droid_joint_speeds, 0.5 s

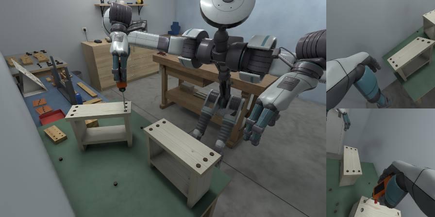R joints 133 64 -79 121 92 -70 19, 639 -194 390, 8 -1 -100, 76 64 5, 36, tips 8 32 151, 31 84 154, 7 92 155. L joints 127 84 -76 131 86 -75 34, 565 339 334, 0 -1 -100, -97 25 0, 100, tips 21 3 153, 30 -118 155, 6 -118 154. Torso joints 421. Base. Camera 1047 360 646, -65 -54 -53, -64 77 0

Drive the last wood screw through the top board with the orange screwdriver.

[-0.02, 0.01, -0.01, 0.01, -0.02, 0.02, 0.00, 0.83, 0.000, 0.000, 0.000, 0.000, 0.000, 0.000, 0.000, 0.000, 0.000, 0.00, 0.00, 0.00, 0.00, 0.00, 0.00, 0.00, 0.16, 0.000, 0.000, 0.000, 0.000, 0.000, 0.000, 0.000, 0.000, 0.000, 0.000, 0.000, 0.000, 0.000]
